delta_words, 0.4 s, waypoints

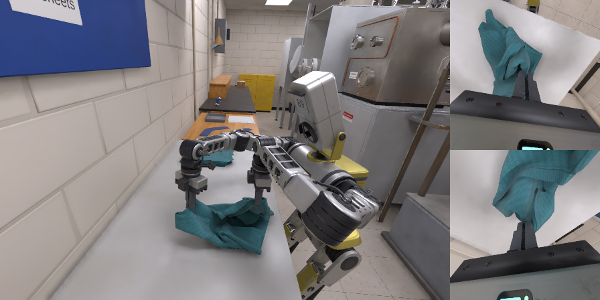R -106 479 588, -3 100 -8, 79 -2 -61, 4. L 134 453 591, 0 100 0, 1 0 -100, 4. Base. Camera 1501, 2 41 91, 100 -4 0

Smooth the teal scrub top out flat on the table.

R left 13 up 27 away 24 tipaway 2 cw 15 tipright 1 close 3 L right 7 up 24 near 17 cw 7 close 3 B500500500
